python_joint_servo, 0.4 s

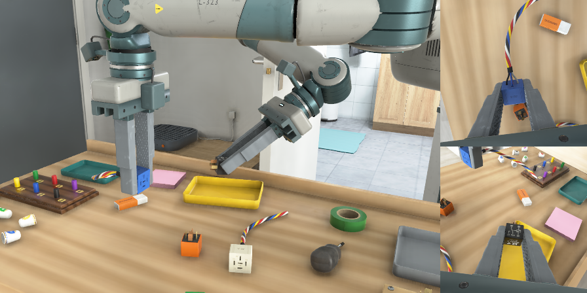R joints 88 2 -115 112 -148 97 -55, 621 56 82, 80 -6 -59, -8 -100 0, 27. L joints 86 14 -84 46 84 -89 -11, 803 155 105, 1 -1 -100, -68 -73 0, 31. Torso joints 704. Camera 868 769 360, -30 -90 -31, -95 31 1
right.servo_j([1.544, 0.032, -2.015, 1.956, -2.584, 1.687, -0.963])
right.gripper.move(0.027)
left.servo_j([1.492, 0.243, -1.469, 0.811, 1.462, -1.558, -0.186])
left.gripper.move(0.031)
torso.move(0.704)

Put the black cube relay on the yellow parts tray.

right.servo_j([1.473, 0.061, -2.067, 1.950, -2.617, 1.627, -0.945])
right.gripper.move(0.017)
left.servo_j([1.462, 0.168, -1.463, 0.530, 1.443, -1.515, -0.893])
left.gripper.move(0.000)
